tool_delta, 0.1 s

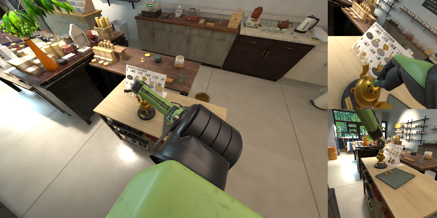R -163 634 585, 0 100 1, 3 -1 100, 0, tips 15 38 124, 24 50 125, 6 54 126, -10 40 65. Base. Head -58 54. Camera 866, 0 81 59, 100 0 0

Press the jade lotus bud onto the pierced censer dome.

R500500505500500500500t500508498i499496499m500494498r500500499 B500500500 E501500
